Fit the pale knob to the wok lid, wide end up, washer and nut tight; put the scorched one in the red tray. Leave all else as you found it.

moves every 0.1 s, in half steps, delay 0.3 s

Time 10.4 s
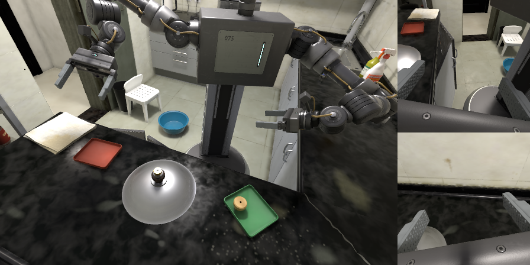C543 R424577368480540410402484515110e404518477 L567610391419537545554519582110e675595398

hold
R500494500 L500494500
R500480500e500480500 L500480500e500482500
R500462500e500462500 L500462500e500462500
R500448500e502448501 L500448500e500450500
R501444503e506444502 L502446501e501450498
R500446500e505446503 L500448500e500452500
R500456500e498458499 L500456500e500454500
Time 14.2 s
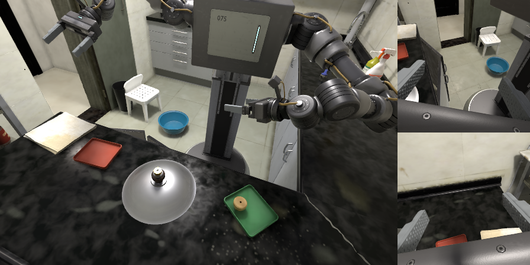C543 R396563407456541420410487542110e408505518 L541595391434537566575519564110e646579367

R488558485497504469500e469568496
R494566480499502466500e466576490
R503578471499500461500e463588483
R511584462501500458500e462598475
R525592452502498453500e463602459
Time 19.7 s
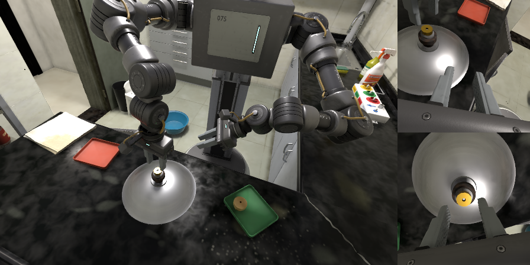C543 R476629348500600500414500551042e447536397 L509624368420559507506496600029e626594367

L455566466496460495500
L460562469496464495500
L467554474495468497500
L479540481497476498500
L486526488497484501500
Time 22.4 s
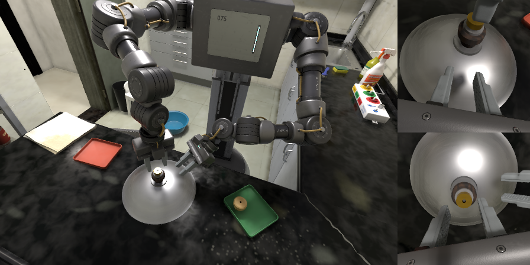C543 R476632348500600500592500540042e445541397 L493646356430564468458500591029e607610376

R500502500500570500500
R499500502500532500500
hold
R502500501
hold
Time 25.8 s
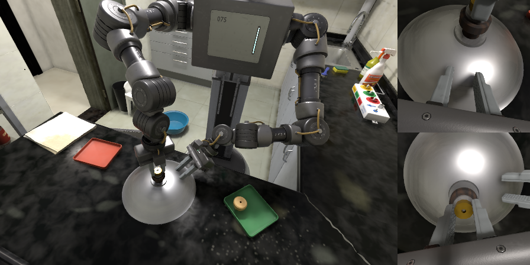C543 R476639349500600500575500566025e449540396 L493652356430563467458500591029e607613378

R502500501500366500500e504500498
R502500501500366500500e500502500
R502500501500366500500e494508501
R502500501500366500500e500500500
R502500501500366500500e500498500
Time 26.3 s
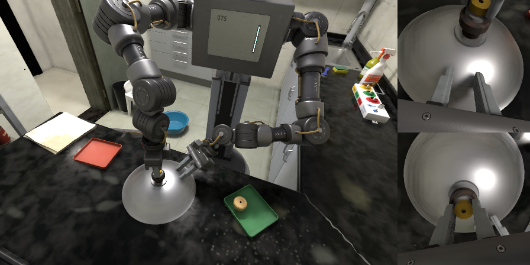C543 R476639348500600500484500599025e450537395 L493652356430563467458500591029e607613378

R502500501500368500500e500502500
R502500501500366500500e500500500
R502500501500366500500e500500500
R502500501500366500500e500500500
R500500500500366500500e497504501
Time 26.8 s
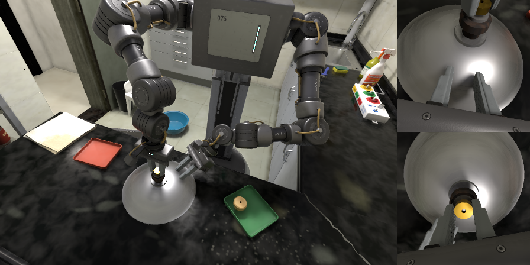C543 R476639348500600500404500529025e450538395 L493652356430563467458500591029e607613378

R500500500500366500500e500500500
R500500500500366500500e500500500
R500500500500366500500e500500500
R500500500500366500500e500500500
R500500500500366500500e503496499
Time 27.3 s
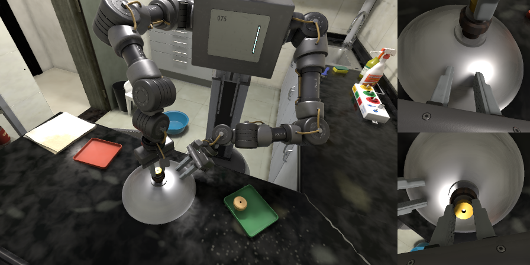C543 R476639348500600500433500426025e450538395 L493652356430563467458500591029e607613378

R500500500500364500500
R500500500500374500500
R500500500500414500500
hold
hold
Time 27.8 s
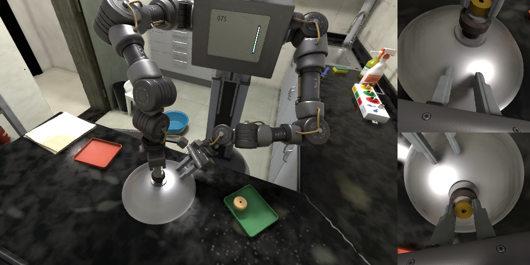C543 R476639348500600500547500412025e451536395 L493652356430563467458500591029e607613378

R500500500500500500500
hold
R500500500500500500510
hold
hold
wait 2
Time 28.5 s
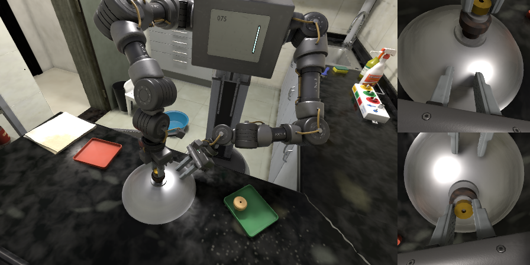C543 R476639348500600500569500427025e452534395 L493652356430563467458500591029e607613378

hold
R498502499500528500500
R498502499500574500500
R498502499500614500500
R498500499500630500500
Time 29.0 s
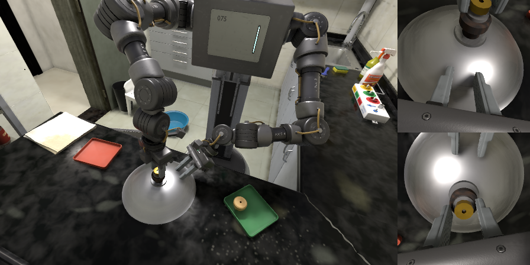C543 R476639349500600500568500427035e452534395 L493652356430563467458500591029e607613378

R501500498500634500500
R501502498500636500500
R498502499500634500500
R498502499500634500500
R498500499500634500500
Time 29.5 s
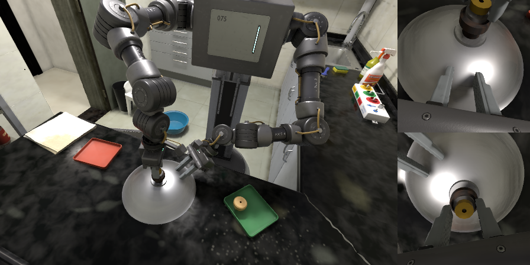C543 R476639349500600500479500402035e449540395 L493652356430563467458500591029e607613378

R500500500500634500500e494510501
R500502500500634500500e500496500
R501500498500632500500
R501502498500632500500e500502500
R498502499500634500500e500496500
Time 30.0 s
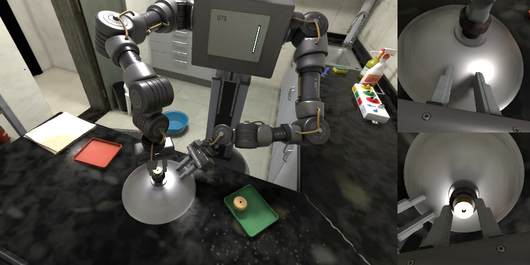C543 R476639349500600500401500488035e446546396 L493652356430563467458500591029e607612378

R498500499500636500500
R500498500500634500500e500500500
R498502499500634500500e504496498 Le497502501
R498502499502634501500e507494497
R500504500501634498500e502498501
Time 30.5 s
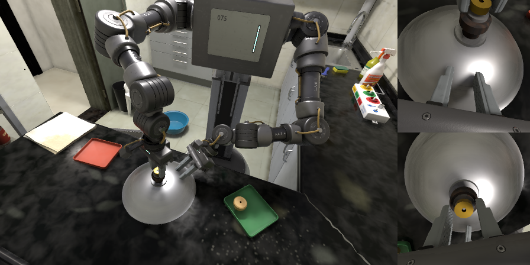C543 R476639349500600500446500584035e445547396 L493652356430563467458500591029e607612379

R499498497500634500500e498500499
R498500499500636500500e500500500
R500502500500634500500e501498498
R498502499500636500500e498498499
R499500497500634500500e498504499
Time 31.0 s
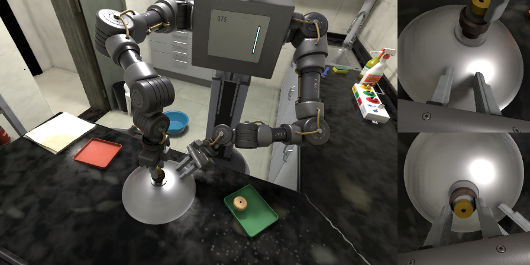C543 R476639349500600500552500586035e446547396 L493652356430563467458500591029e607613378

R498500499501634498500e499502502
R500500500501634498500e497502501
R500502500500608500480
R501502498500558500500
R498502499500518500500
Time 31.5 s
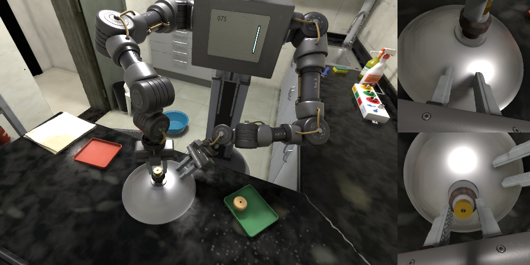C543 R476639349500600500599500490035e446547396 L493652356430563467458500591029e607613378

R501500498500502500500
R501500498500474500500
R501500498500426500500
R501500498500384500500e507470497
R501500498500368500500
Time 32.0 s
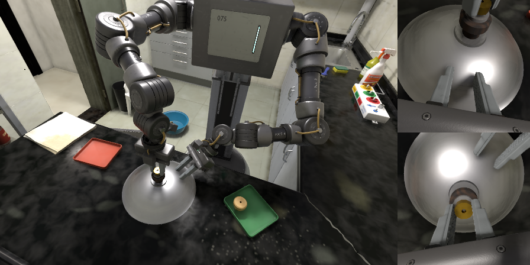C543 R476639349500600500595500469024e446548396 L493652356430563467458500591029e607613378

R501500498500366500500
R501500498500366500500
R501500498500366500500e517468497
R501500498500366500500e514476497
R501500498500364500500e508488498
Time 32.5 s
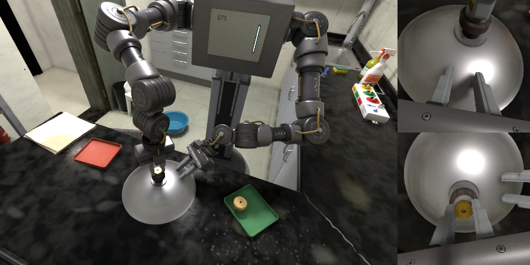C543 R476639349500600500575500566024e448541396 L493652356430563467458500591029e607613378

R501500498500366500500
R503500499500366500500e503496499
R502500501500366500500e500500500
R502500501500366500500e497502501
R502500501502366501500e500500500
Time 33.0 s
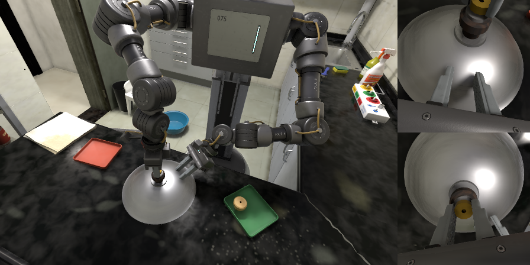C543 R476639348500600500473500596024e450537395 L493652356430563467458500591029e607613378

R502500501502364501500e497504501
R500500500500364500500e497504501
R500500500501366498500e500500500
R500502500502366501500e503498499
R500502500500366500500e500500500
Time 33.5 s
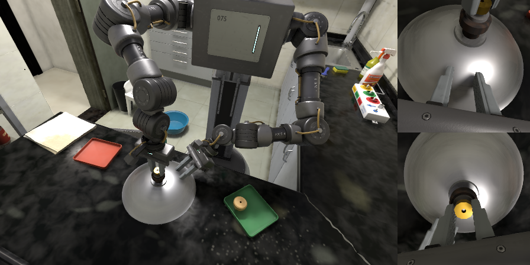C543 R476639348500600499402500518024e449538395 L493652356430563467458500591029e607613378

R500502500500366500500e500500500
R500502500500366500500e500500500
R500502500500366500500e500500500
R500502500500366500500e497502501
R500502500500364500500
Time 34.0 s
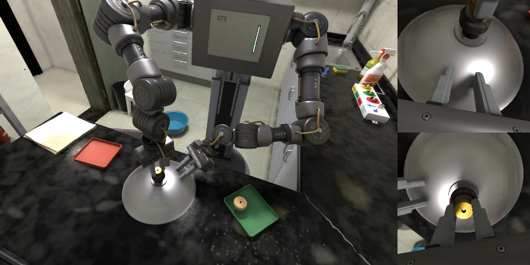C543 R476639348500600500433500426024e450538395 L493652356430563467458500591029e607613378

R500502500500366500500
R500502500500366500500
R500502500500392500500
R500502500500438500500
hold
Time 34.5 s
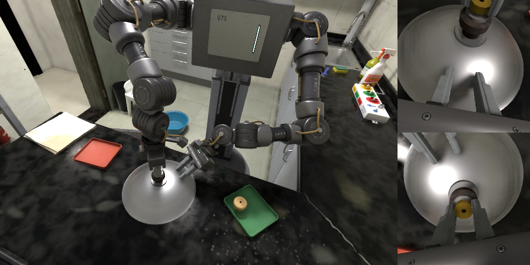C543 R476639348500600500537500407024e451536395 L493652356430563467458500591029e607613378

hold
hold
R500502500502502501511
hold
hold
hold
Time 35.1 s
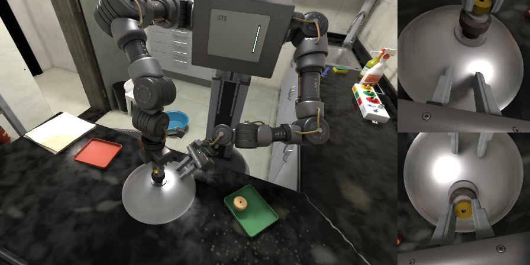C543 R476639348500600500569500428024e453532395 L493652356430563467458500591029e607613378

R498500499500528500500
R499500497500574500500
R498500499500614500500
R498502499500630500500
R498500499500634500500
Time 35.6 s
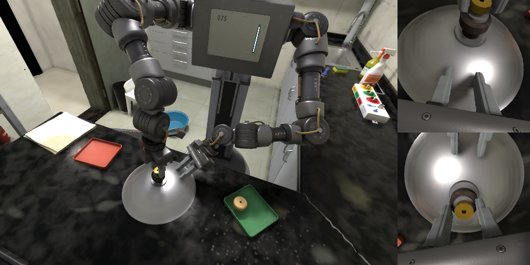C543 R476639349500600500560500420035e452534395 L493652356430563467458500591029e607613378

R499502497500634500500
R500500500500634500500
R500502500500634500500
R500502500500634500500
R498502499500634500500e493520503
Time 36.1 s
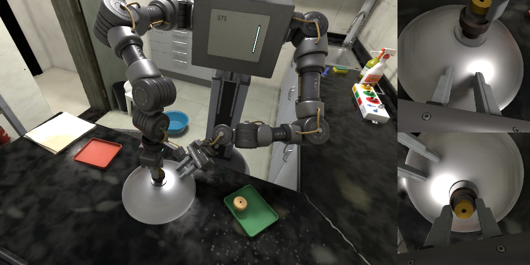C543 R476639348500600500457500410035e448542396 L493652356430563467458500591029e607613378

R498500499500634500500
R498500499500634500500e497504501
R500502500500634500500e503498499 Le497506498
R499502497502634501500e507496497
R501502498502632501500e502500497
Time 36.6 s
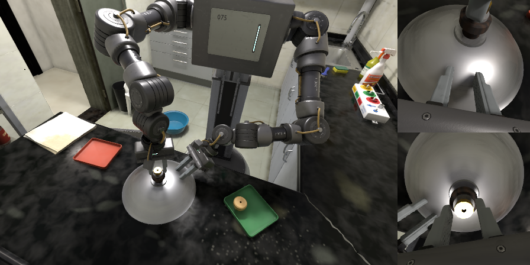C543 R476638349500600500400500499035e445547396 L493652356430563467458500591029e607612379

R499498497500634500500e500498500
R500500500500634500500e502498501
R498502499500634500500e498498499
R498502499500634500500e502500501
R498500499500636500500e497502501
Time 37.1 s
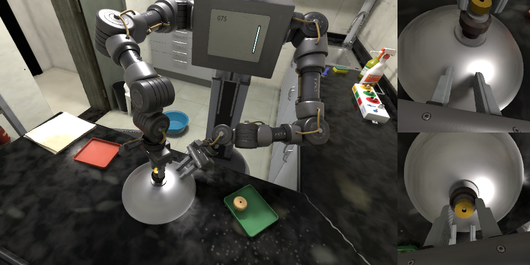C543 R476638349500600500455500590035e446546396 L493652356430563467458500591029e607613378

R500500500500634500500e500500500
R500500500500634500500e500502500
R500504500500634500500e503498499
R499502497501634498500e498498499
R499500497501634498500e498500499
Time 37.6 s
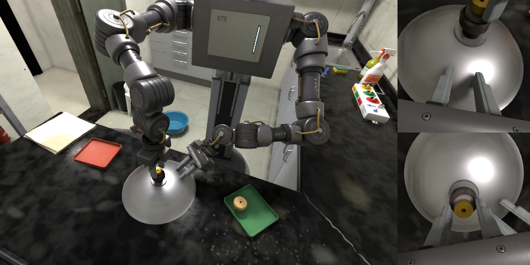C543 R476638349500600500561500579035e446546396 L493652356430563467458500591029e607613378

R500500500500634500500
R498502499500608500480
R498502499500560500500
hold
R500500500
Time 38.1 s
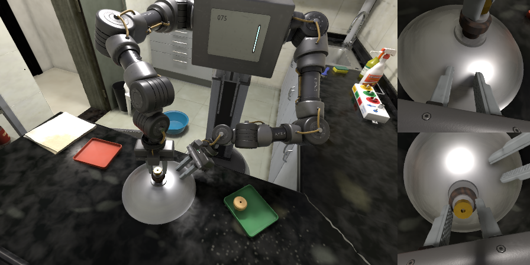C543 R476638349500600500598500480035e446548396 L493652356430563467458500591029e607613378

hold
hold
R500500500500472500500
R500500500500426500500
R500500500500386500500e507470497
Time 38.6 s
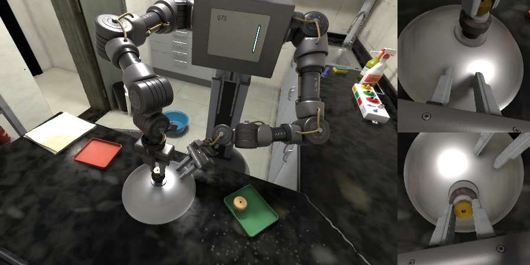C543 R476639348500600500593500465025e445549396 L493652356430563467458500591029e607613378

R500500500500368500500
R500500500500366500500
R500500500500366500500e514466497
R500500500500366500500
R500500500500364500500
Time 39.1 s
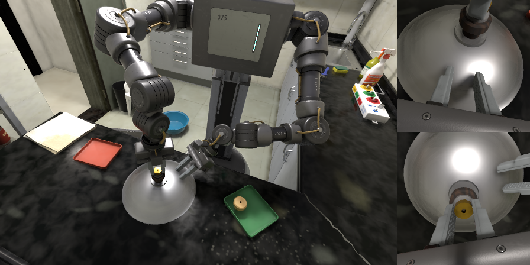C543 R476639348500600500588500548025e447544396 L493652356430563467458500591029e607612378

R500500500500366500500e511480498
R500500500500366500500e506492499
R500500500500368500500e503496499
R500500500500366500500e500500500
R500500500500366500500e500498500
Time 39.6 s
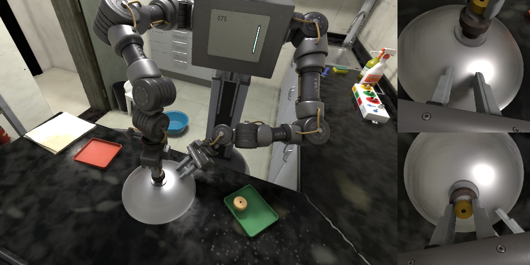C543 R476639348500600500506500600025e449538395 L493652356430563467458500591029e607613378

R500500500500366500500e497504501
R500500500500364500500e500500500
R500500500500366500500e500500500
R500500500500366500500e497502501
R500500500500366500500e497502501
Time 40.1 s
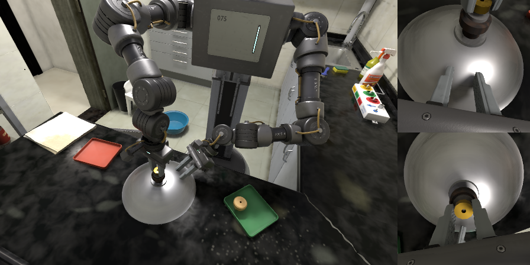C543 R476639348500600500408500539025e450538395 L493652356430563467458500591029e607613378

R500500500500366500500e500498500
R500500500500368500500e500500500
R500500500500366500500e500500500
R500500500500366500500e497504501
R500500500500366500500e500500500
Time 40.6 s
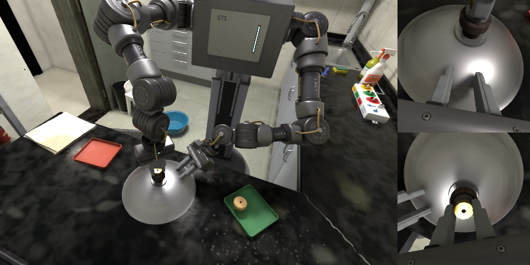C543 R476639348500600500425500434025e450538395 L493652356430563467458500591029e607613378

R500500500500366500500e500500500
R500500500500366500500
R500500500500366500500
R500500500500392500500
R500500500500440500500
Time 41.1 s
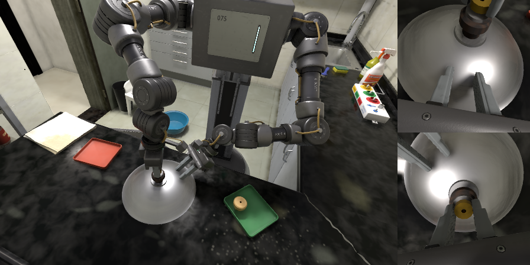C543 R476638348500600500515500401025e450538395 L493652356430563467458500591029e607613378

hold
hold
hold
R500500500500500500510
hold
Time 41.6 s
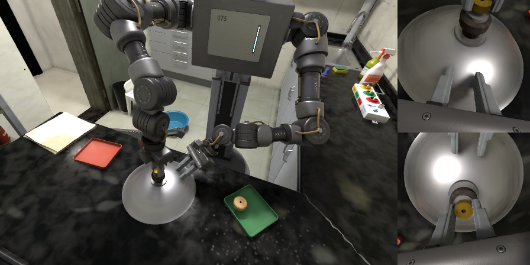C543 R476638348500600500569500427025e452534395 L493652356430563467458500591029e607613378

hold
hold
R498502499500528500500
R498502499500576500500
R499502497500614500500
R499500497500632500500
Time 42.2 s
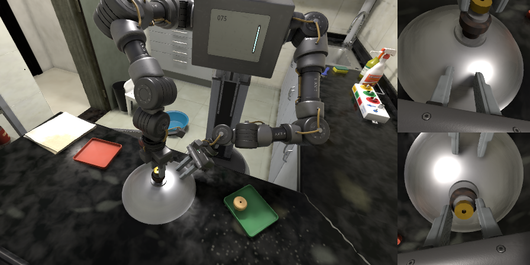C543 R476638349500600500568500427035e452534395 L493652356430563467458500591029e607613378

R500500500500632500500
R498500499500636500500
R498502499500634500500
R500502500500634500500
R498500499500632500500e489522502
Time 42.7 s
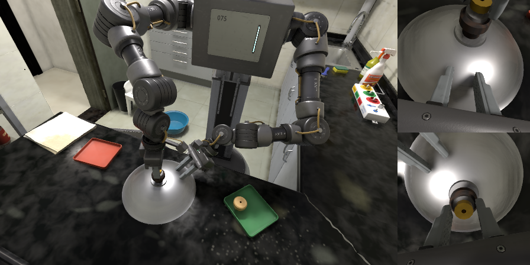C543 R476638349500600500479500402035e448541396 L493652356430563467458500591029e607613378

R498500499500634500500e492516502
R498502499500634500500e497506501
R501502498500632500500e498498499
R501500498500634500500e503494499
R501500498500634500500e503498499
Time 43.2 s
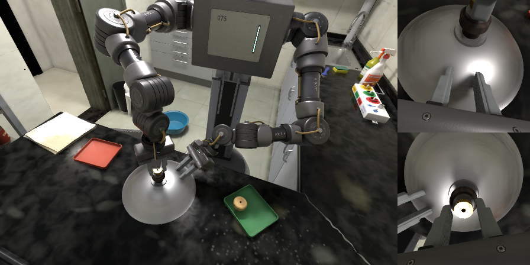C543 R476638349500600500406500466035e446546396 L493652356430563467458500591029e607613378

R498502499500634500500e502500501
R498502499500632500500e500498500
R498502499500634500500e500500500
R501500498500636500500e498500499
R500500500500634500500e500500500
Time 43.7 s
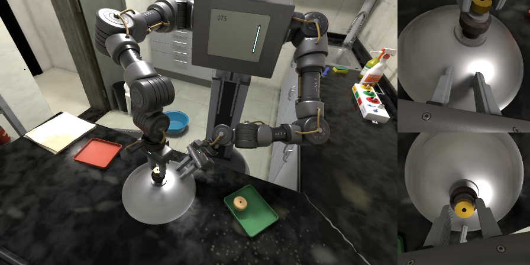C543 R476638348500600500436500577035e446546396 L493652356430563467458500591029e607613378

R500502500500634500500e500504500
R498502499500634500500e500504500
R498502499501634498500e500496500
R498500499501634498500
R500500500500634500500e500500500
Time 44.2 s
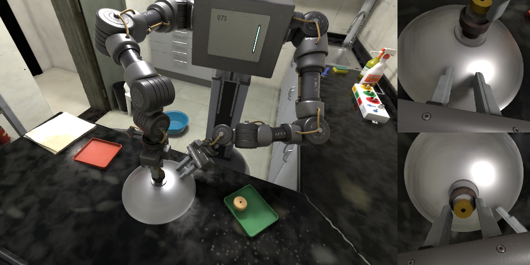C543 R476638349500600500543501591035e446547396 L493652356430563467458500591029e607613378

R500502500500634500500e500498500
R499500497500634500500
R501500498500606500480e498508499
R498500499500558500500
R498500499500520500500
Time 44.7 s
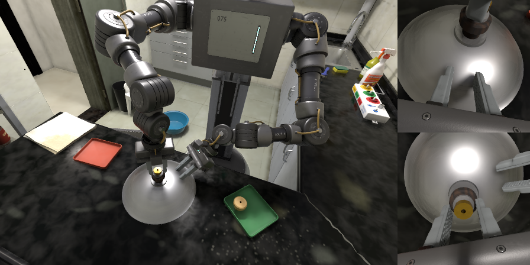C543 R476638349500600500600500501035e446547396 L493652356430563467458500591029e607613378

hold
R500500500500474500500
R500500500501424498500
R500500500501384498500
R500500500500370500500e508468498
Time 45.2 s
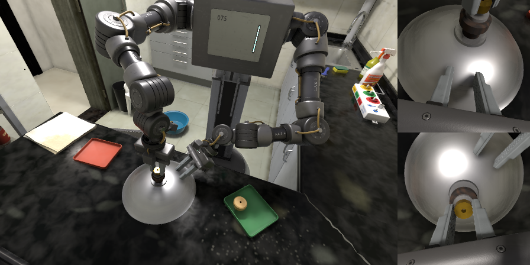C543 R476638349500600500594500465025e446547396 L493652356430563467458500591029e607613378

R500500500500368500500
R500500500500366500500
R500500500500364500500e517466497
R500502500502364501500e511478498
R500502500502366501500e506490499
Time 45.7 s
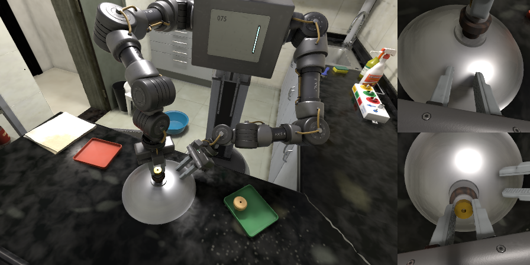C543 R476638348500600500582500557025e448541396 L493652356430563467458500591029e607613378

R500500500500368500500
R500502500500368500500e503496499
R500502500502366501500e500502500
R500502500502366501500e500502500
R500502500500366500500e500500500
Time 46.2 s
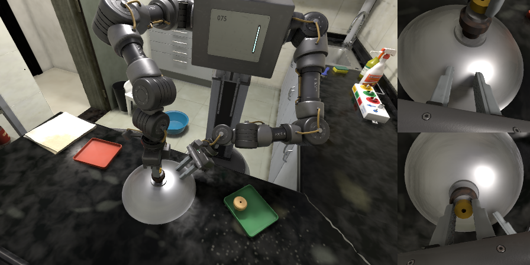C543 R476638348500600500495500600025e449537395 L493652356430563467458500591029e607613378

R500502500500366500500e500500500
R500502500502366501500e497504501
R500502500500366500500e497504501
R500502500500366500500e500500500
R500502500500368500500e500500500
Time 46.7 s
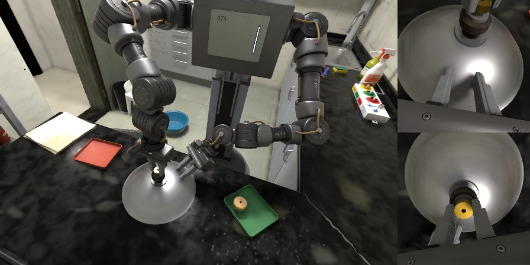C543 R476638348500600500408500539025e449537395 L493652356430563467458500591029e607613378

R500502500500366500500e500500500
R500502500500366500500e500500500
R500502500500366500500e500500500
R500502500500366500500e500500500
R500502500500366500500e503496499
